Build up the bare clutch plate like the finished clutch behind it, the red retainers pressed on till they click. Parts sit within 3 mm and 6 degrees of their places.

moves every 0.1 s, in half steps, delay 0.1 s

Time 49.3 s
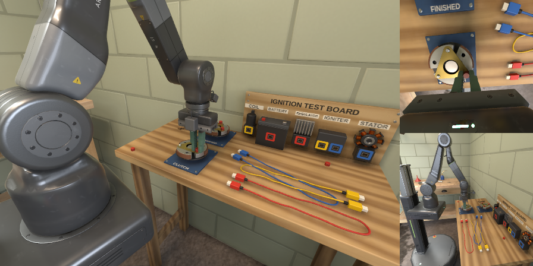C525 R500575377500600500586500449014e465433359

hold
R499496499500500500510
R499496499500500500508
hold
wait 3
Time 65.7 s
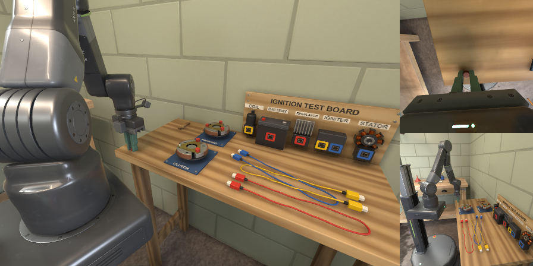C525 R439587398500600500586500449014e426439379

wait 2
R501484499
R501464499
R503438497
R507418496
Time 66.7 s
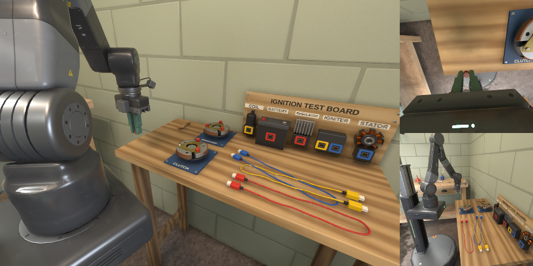C525 R451568395499600500586501449014e435427356

R602502470
R603502468
R602502470
R596504472
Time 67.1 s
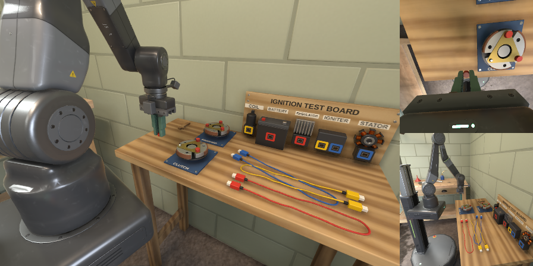C525 R476568388499600501586501449014e446427355

R574508478
R548512486
R524516493
R509516497
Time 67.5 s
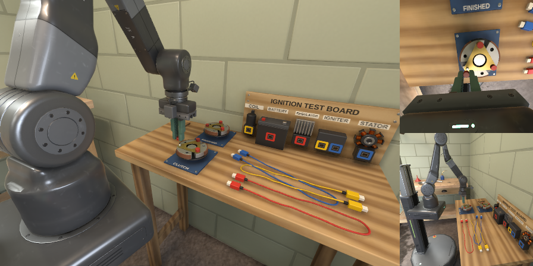C525 R485571385499600500586501449014e453429358

R501512499
R499506499
R499502499
hold
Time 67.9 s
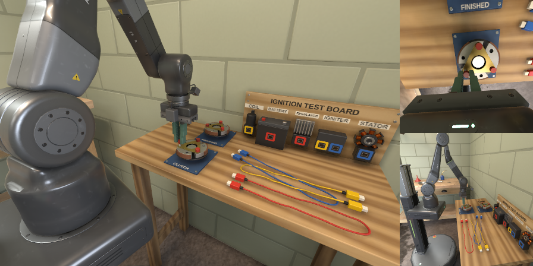C525 R485572385500600500586500449014e454430359

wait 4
R497500500
hold
hold
hold
R500504500
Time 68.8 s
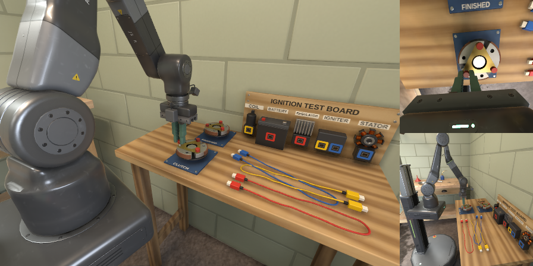C525 R484572385500600500586500449014e454430360

R500508500
R500512500
R499514499
R499514499
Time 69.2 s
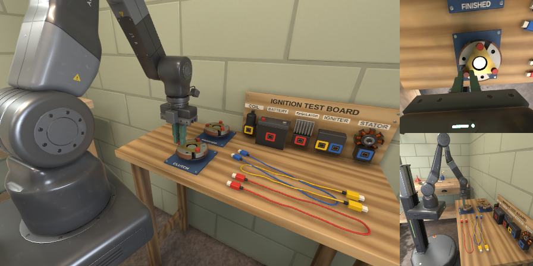C525 R485574386500600500586500449014e456432362

R499514499
R499518499
R499522499
R499522499
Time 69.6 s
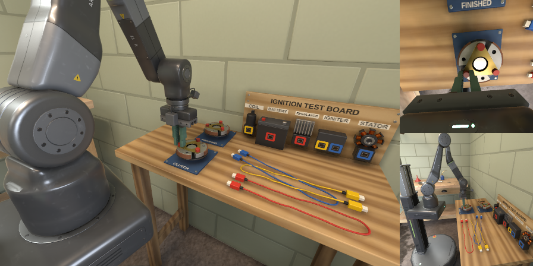C525 R485575386500600501586500449015e456432364

hold
hold
R499512499
R499508499
R499502499
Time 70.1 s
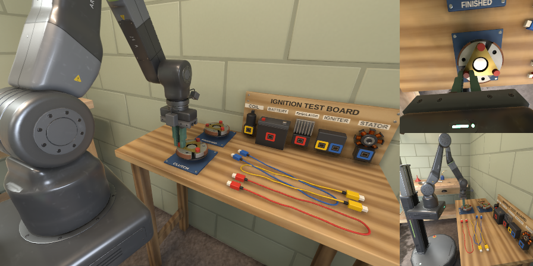C525 R485576386500600500586500449014e456432363

R499496499
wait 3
R499496499500500500510
R499496499500500500508
hold
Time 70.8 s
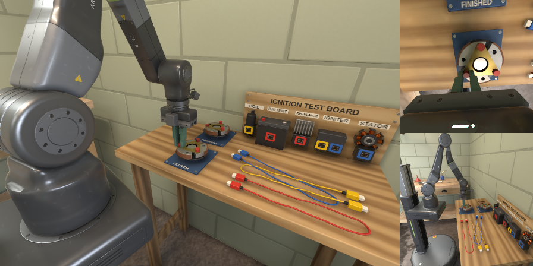C525 R485576386500600500586500449014e456432363

hold
hold
hold
R501494499
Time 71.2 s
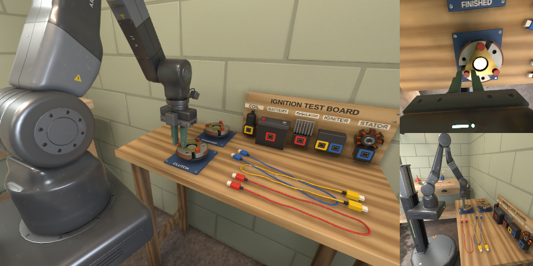C525 R484575385500600500586500449022e456432363

R501482499
R497460494
R492438489
R487428482500500500540
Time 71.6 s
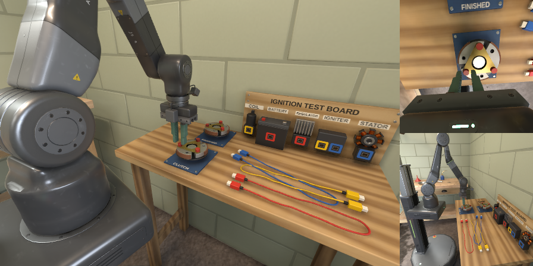C525 R484569385500600500586500449022e451427354

R485430473500500500540
R485442470500500500540
R487460479500500500540
R492474486500500500540
